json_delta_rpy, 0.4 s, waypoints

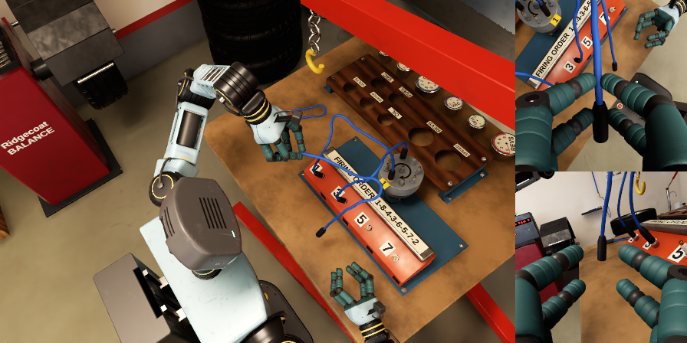R 333 -122 130, 22 97 14, 94 -17 -29, 30, tips 18 -23 131, 19 23 131, -19 23 131, -19 -23 131. L 342 101 434, 27 -38 -88, -82 -57 0, 3, tips 18 7 132, 19 -12 132, -19 -13 130, -19 11 130. Base. Camera 81 -326 1215, 19 48 -86, 83 -55 -12

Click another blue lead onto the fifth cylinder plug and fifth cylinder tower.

{"right": {"position": {"x": 6.6, "y": 27.0, "z": 3.9}, "rotation": {"roll": 0.4, "pitch": 0.6, "yaw": 0.5}, "grip": 0.27, "thumb": {"thumb_x": 0.0, "thumb_y": -0.4, "thumb_z": 0.0}, "index": {"index_x": 0.0, "index_y": -0.5, "index_z": -0.1}, "middle": {"middle_x": 0.0, "middle_y": -0.2, "middle_z": 0.1}, "ring": {"ring_x": 0.0, "ring_y": -0.4, "ring_z": 0.0}}, "left": {"position": {"x": 0.0, "y": 0.0, "z": 0.2}, "rotation": {"roll": -0.1, "pitch": 0.0, "yaw": 0.0}, "grip": 0.00, "thumb": {"thumb_x": 0.2, "thumb_y": -35.9, "thumb_z": -28.4}, "index": {"index_x": 0.0, "index_y": 48.2, "index_z": -44.6}, "middle": {"middle_x": 0.0, "middle_y": 44.1, "middle_z": -37.5}, "ring": {"ring_x": 0.0, "ring_y": -43.1, "ring_z": -37.7}}}
